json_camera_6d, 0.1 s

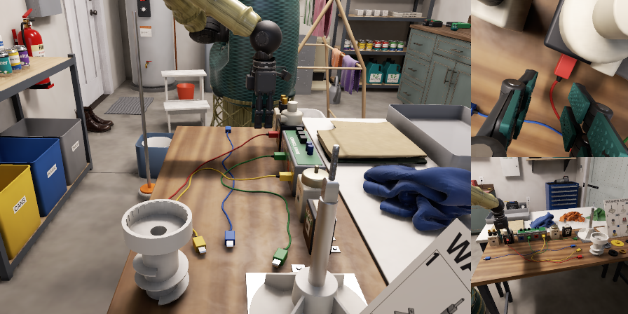R 77 -110 1086, -2 91 41, 11 41 -90, 39. Base. Camera 1242, 2 -91 -42
{"arm": {"position": [0.077, -0.110, 1.086], "rotation": [0.993, -0.030, 0.111, 0.113, 0.411, -0.905], "gripper": 0.039}, "base": [0.000, 0.000, 0.000]}

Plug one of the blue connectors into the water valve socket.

{"arm": {"position": [0.058, -0.124, 1.096], "rotation": [0.936, -0.126, 0.330, 0.352, 0.396, -0.848], "gripper": 0.040}, "base": [0.000, 0.000, 0.001]}
